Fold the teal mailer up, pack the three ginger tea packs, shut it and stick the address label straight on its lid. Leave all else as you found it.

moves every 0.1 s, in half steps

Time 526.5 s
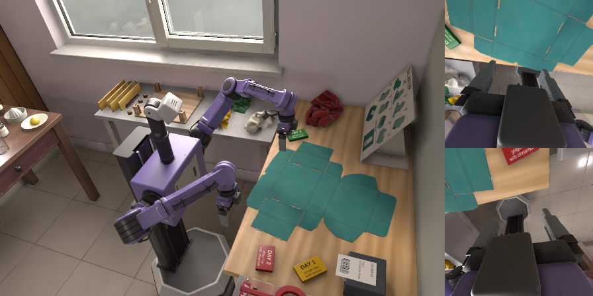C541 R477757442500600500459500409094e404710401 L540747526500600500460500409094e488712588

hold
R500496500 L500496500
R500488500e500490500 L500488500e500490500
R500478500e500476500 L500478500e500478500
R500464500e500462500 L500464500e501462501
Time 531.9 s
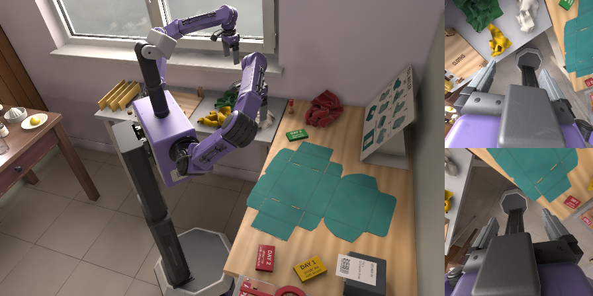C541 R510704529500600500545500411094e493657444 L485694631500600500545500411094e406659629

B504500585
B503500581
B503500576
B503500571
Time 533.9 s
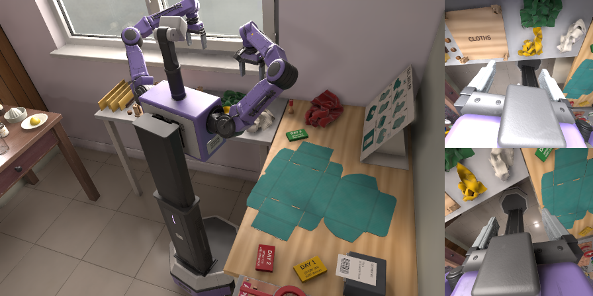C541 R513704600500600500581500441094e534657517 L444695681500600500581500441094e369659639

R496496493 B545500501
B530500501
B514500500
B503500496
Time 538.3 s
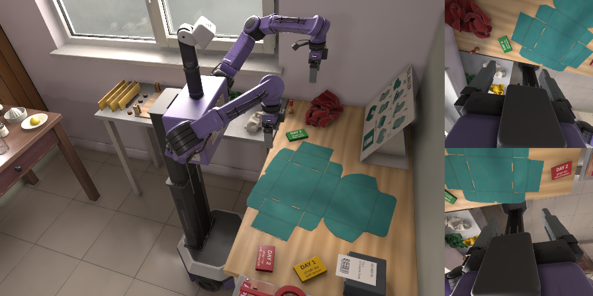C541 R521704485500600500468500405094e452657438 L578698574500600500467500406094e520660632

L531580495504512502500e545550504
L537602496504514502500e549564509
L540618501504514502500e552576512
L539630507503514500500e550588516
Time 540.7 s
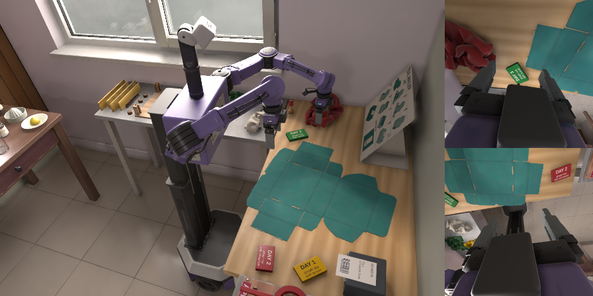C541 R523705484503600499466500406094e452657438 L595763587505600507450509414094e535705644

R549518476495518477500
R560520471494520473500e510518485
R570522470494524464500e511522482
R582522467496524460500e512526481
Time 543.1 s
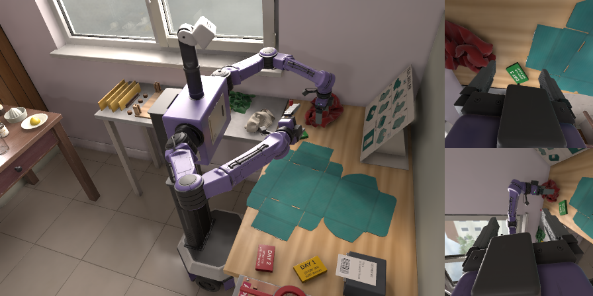C541 R548704510547515587515596475094e451694417 L595763586505600507449508414094e535705644

R388634479455454545500e479534489
R398644453446466548500e478530491
R408646427439478549500e476528492
R421642407432490547500e478524494
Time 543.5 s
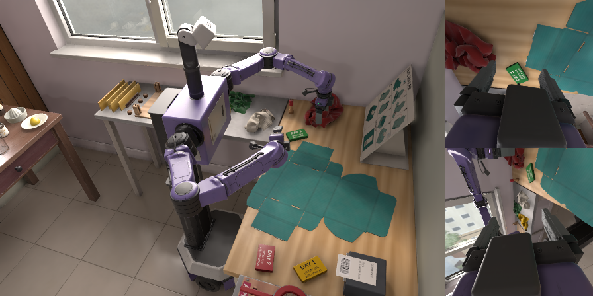C541 R530728504518550585498586449094e447700415 L595763587505600507450508414094e535705644

R432632389428500546500e479518495
R445618376426508538500e480516496
R452602370428514534500e480516496
R461584367430518527500e480516496
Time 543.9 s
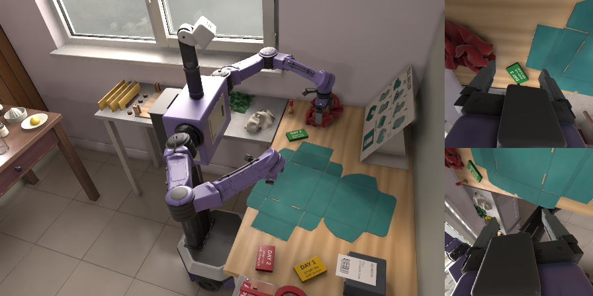C541 R519750483503583555478554419094e442703414 L595763586505600507449508414094e535705644

R466566370434522523500e485514498
R473552375437524518500e485510498
R479536386443524512500e487512498
R482526399449522510500e487508498
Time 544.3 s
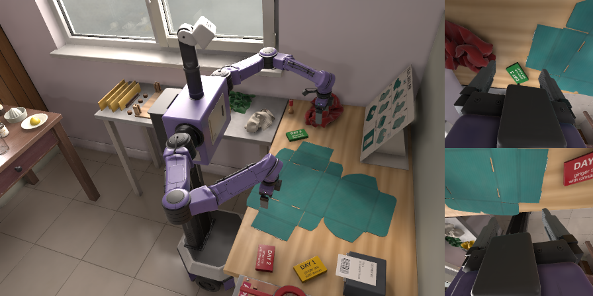C541 R514760461498598520461517410094e439706414 L594763586505600507449509414094e535705644

R485516413456520506500e492506500
R488510429465516503500e492504500
R492504445472512502500
R494502462482508501500
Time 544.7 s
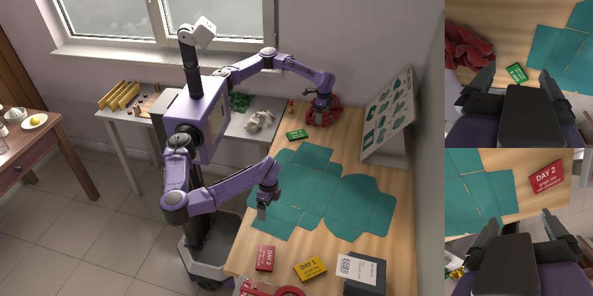C541 R511763447496600497451496413094e437707414 L595763586505600507449509414094e535705644

R496500479490504501500
hold
hold
hold
R500526500500500500460 L499526499500500500460
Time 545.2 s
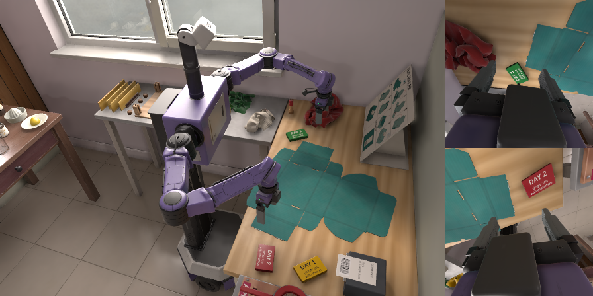C541 R511763445496600493450492414094e437707414 L595763586505600507450509414094e535705644

R499552501500500500460 L499552496500500500460
R497574500500502500460 L497574494501500501460
R497576500500502500460 L500576494500502500460
R497576500500502500460 L500576494500502500460
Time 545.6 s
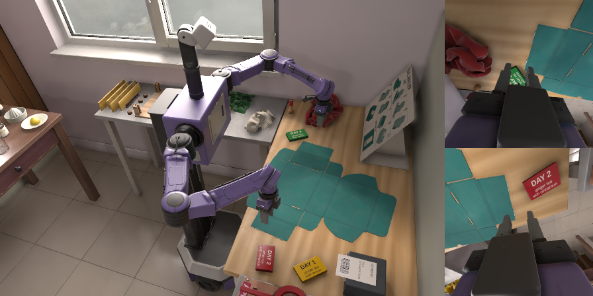C541 R511773445495600493449491414020e438709414 L594773586504600508449509414018e536708643

R497574500500500500480 L500576494499502499482e505532490
R496574501e504524499 L499574493e505534487
R497574500 L497574494
R497576500 L497574494500500500500
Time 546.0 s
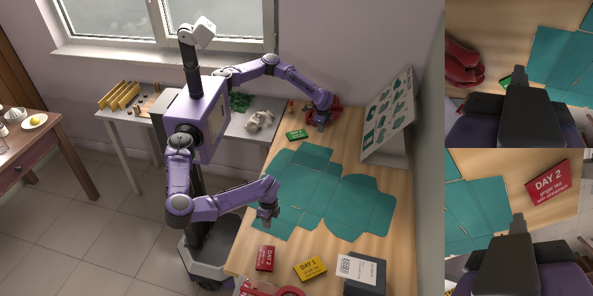C541 R510787445495600493449491414000e439713414 L594787585504600507449509415000e536714641

R499574499 L499574493
R496574498499502499500 L500574494
R497570500 L500572494e505534482
R496554501 L500554497e502526487
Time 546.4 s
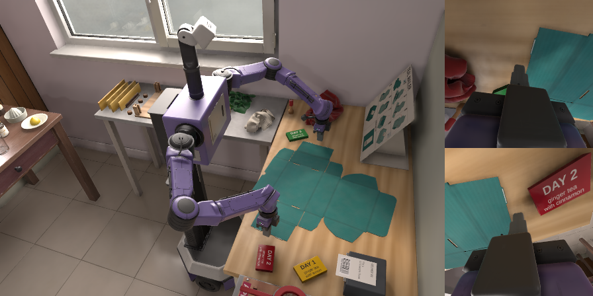C541 R510800444495600492448491415000e442716415 L594800584504600508449509415000e538718637

R499534501 L497534497
R501518501 L499518499
R501514501 L497514500
hold
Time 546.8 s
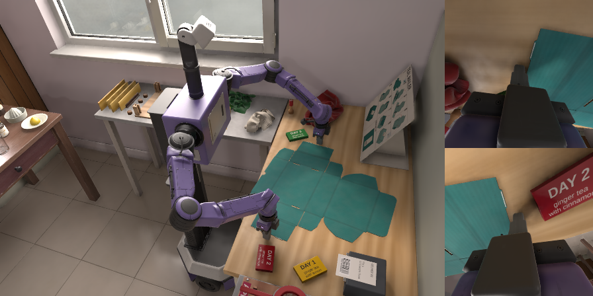C541 R510805445496600492448491415000e443717415 L594805583505600507449509415000e538721636

L499510499
R500510500501500501500
hold
hold
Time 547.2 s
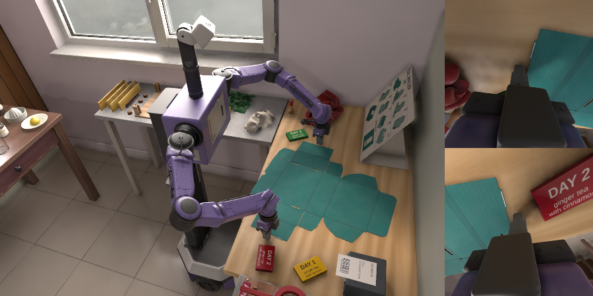C541 R510805445496600492448491415000e443717415 L594805583505600507449509415000e538721636

R501508504 L497508497
R504506507 L495508494
R505504512 L492506491
R507504516e507510502 L491504487
